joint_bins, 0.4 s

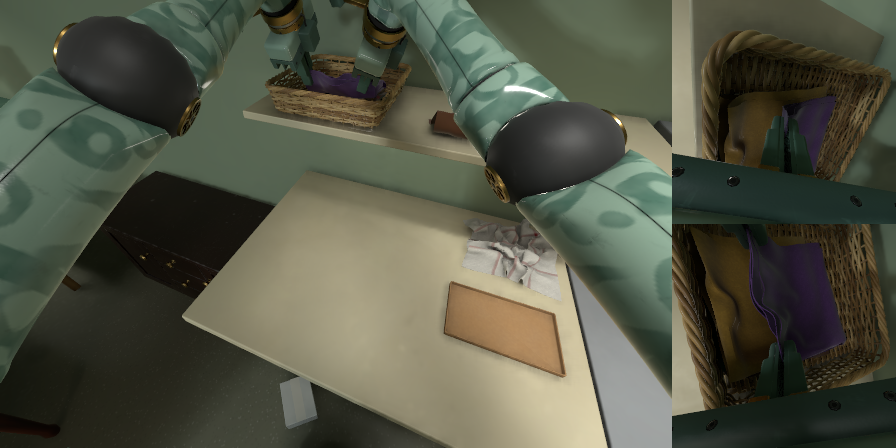R joints 97 -13 -34 32 61 -99 -18, 707 10 1222, 56 18 -81, 82 -25 51, 3. L joints 106 -5 -37 11 71 -94 -67, 736 127 1224, 50 -15 -86, 82 -26 52, 3. Torso joints 367. Base. Head 6 46. Camera 137 8 1405, 69 7 -72, 10 -99 0

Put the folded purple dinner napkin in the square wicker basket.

130 128 131 123 131 128 122 2 134 123 127 115 127 131 128 0 128 128 128 128 128 128
